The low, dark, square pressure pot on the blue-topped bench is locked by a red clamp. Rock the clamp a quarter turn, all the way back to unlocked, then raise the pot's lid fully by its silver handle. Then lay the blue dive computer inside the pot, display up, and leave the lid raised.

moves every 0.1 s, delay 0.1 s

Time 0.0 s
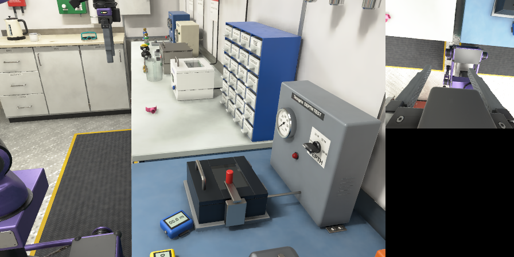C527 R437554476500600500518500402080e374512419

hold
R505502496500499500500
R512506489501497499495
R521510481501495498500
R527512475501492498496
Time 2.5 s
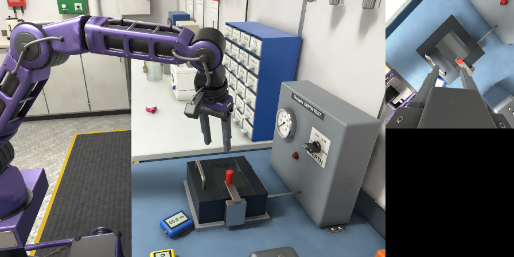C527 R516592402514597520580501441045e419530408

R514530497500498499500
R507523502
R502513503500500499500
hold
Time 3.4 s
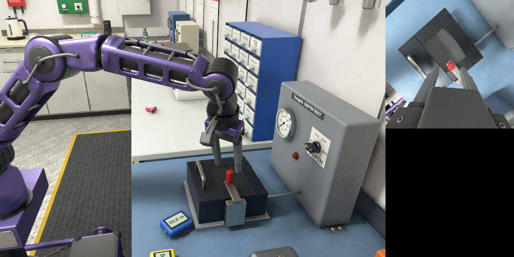C527 R521604401515597521583500444044e426536405

R503519501
R503521502
R503519503
R502515503
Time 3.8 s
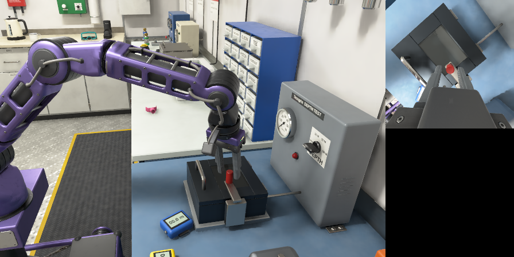C527 R522611401514597521583500444034e428538405

R501509502
R500503501500500500497
hold
R500500500500500500483
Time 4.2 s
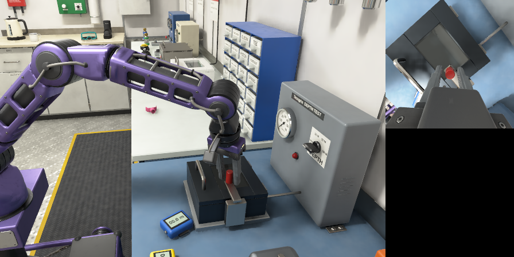C527 R523616402514597521583500444031e429539405

hold
hold
hold
R499500501500500500495
hold
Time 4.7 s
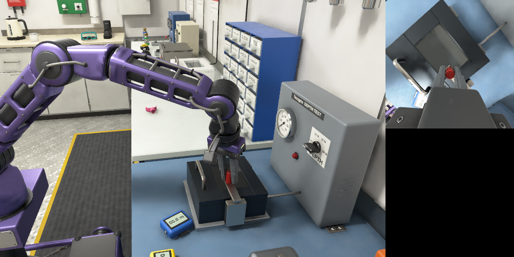C527 R523615402515597521583499444018e429538406

hold
R508500501500503501500
R518500501501506501500
R524500497501506500500
R524500493501507500500
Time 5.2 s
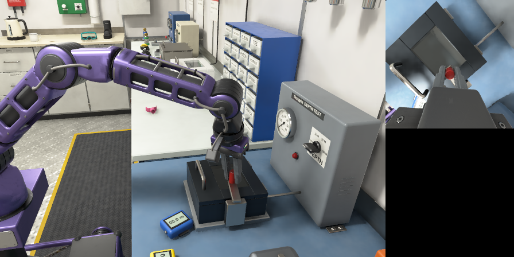C527 R527615402516597520580500440018e431541406

R523500487501508500506
R521500483501507500504
R517500479501507500500
R514501478501508500500
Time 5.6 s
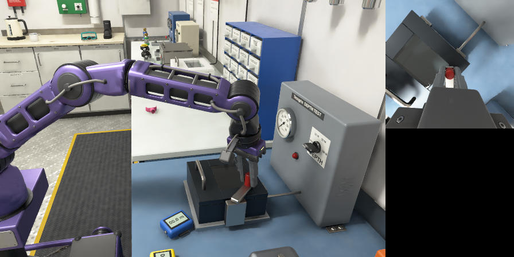C527 R536615398518597518573500432017e439551404

R510501477501507500500
R506501480501505500500
R502501488
hold
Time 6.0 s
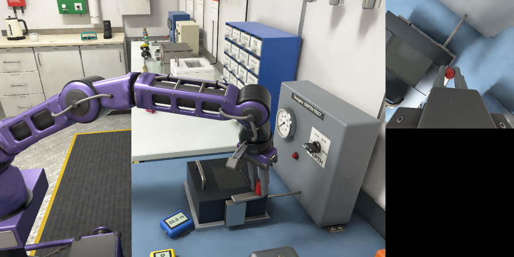C527 R541615390520597516566499424018e443558400

hold
R500500496500501501514
hold
hold
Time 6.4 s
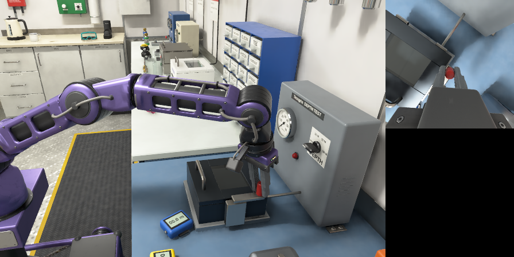C527 R541615390520597516565499424018e443558399

hold
R499495499500498499500
R497486497499495498500
R494478496497492497500
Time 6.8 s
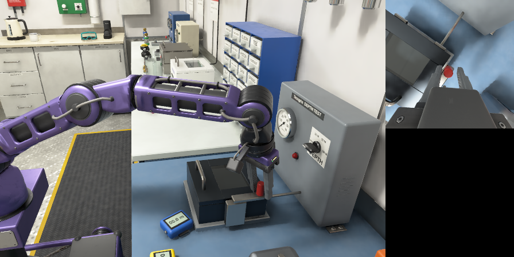C527 R541615389520597516566499425032e443558399

R490473498495489495500
R483477504494486494500e475461515
R475486511493485494500
R471495516493485494500
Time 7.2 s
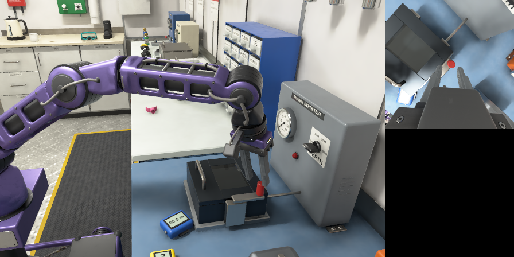C527 R536605388524596514577490437032e436547401

R468497518493485493500
R467498519493485494497
R468498519493486494500
R468499518494486494500
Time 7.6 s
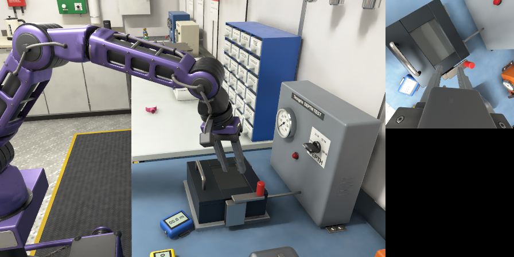C527 R522603396531595510587476457029e418529408

R468498518494485495500
R468498518493485495500
R469498519493485494500
R472501519494485494500
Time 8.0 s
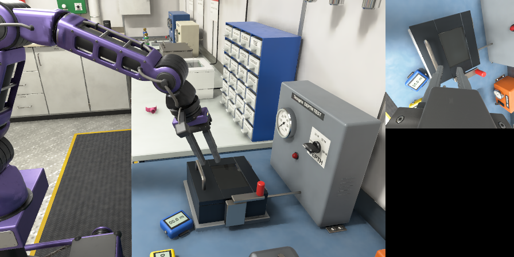C527 R509602404537592508591464481029e401519411

R478507515494486494500
R491515513494487495500
R505524508495488496500
R513528504496491497500
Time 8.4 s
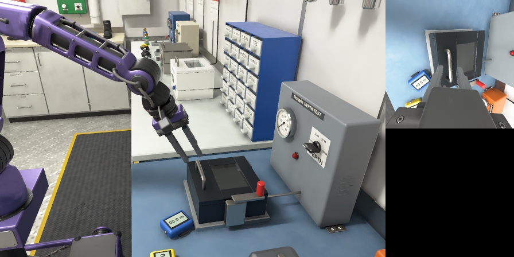C527 R500605412544589508589455505029e391515411

R511521502497494497500
R506511502
R503505501500499499500
hold
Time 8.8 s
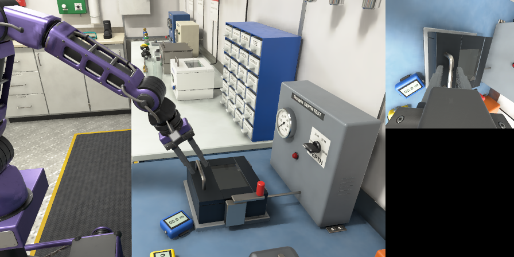C527 R504614413547588508587452516029e397517411

hold
R500500500500500500479
hold
hold
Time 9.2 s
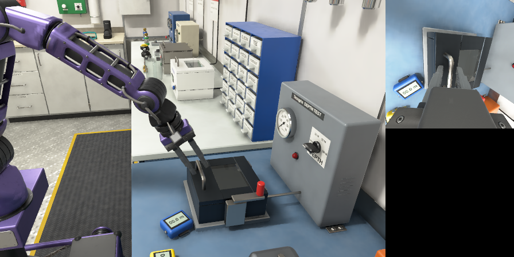C527 R504615413547588509586452516020e397517411

R498501499500500501500
hold
R498500499500500501497
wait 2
R502491499
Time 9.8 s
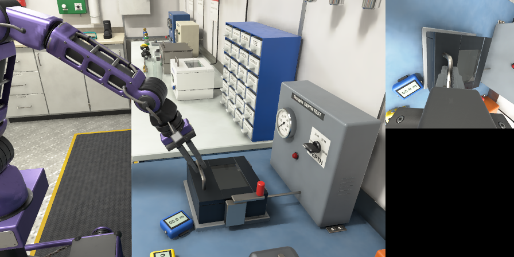C527 R505614413547588508586452516010e397517411

R507479498500499500500
R515466500
R521461501
R528460502
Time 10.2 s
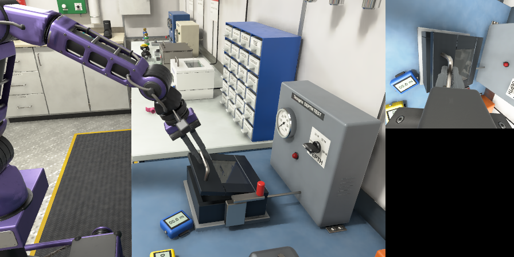C527 R508605414546588509587453517010e397517411

R532464504
R537469505
R541473506
R543479507500500499500
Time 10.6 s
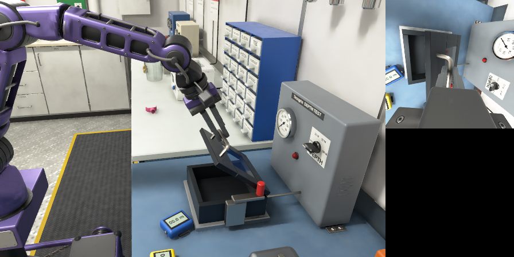C527 R521590416546588509587453517010e404520412

R545483507
R544489508
R542494507
R534499506
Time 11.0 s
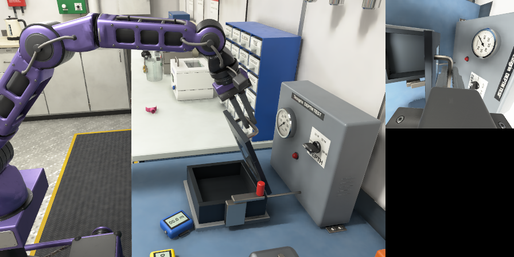C527 R539583419546589509587454517010e421531414

R524501504
R513501502
hold
hold
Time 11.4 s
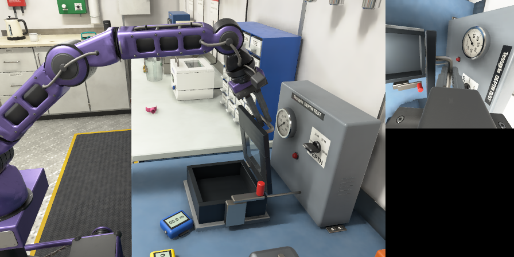C527 R547583421546588509587453517010e431541414

hold
R502500500500500499505
hold
hold
hold
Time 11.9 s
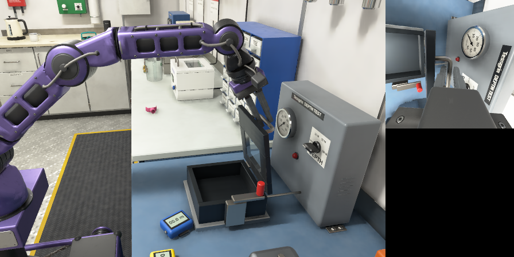C527 R548583421547588509586453517015e431541414

R497494499
R492485498501500499500
R495484499501500497500
R505492501501500497500
